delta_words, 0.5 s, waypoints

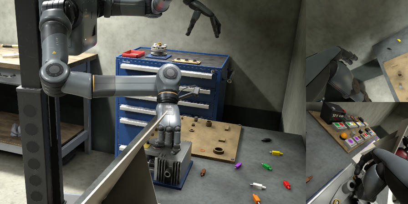R 75 439 874, 3 100 -5, -5 -5 -100, 0, tips 15 34 107, 25 55 109, 6 44 64, -14 43 57. L 212 160 1392, 0 100 0, -100 0 9, 96, tips 17 13 122, 29 -106 123, 6 -107 125, -18 -107 121. Base. Camera 522, 1 32 95, 100 -4 0

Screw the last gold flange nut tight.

R right 2 up 2 near 2 ccw 32 open 4t502497500i500504500m500500501r500500501 L left 1 up 1 near 1 B500500500
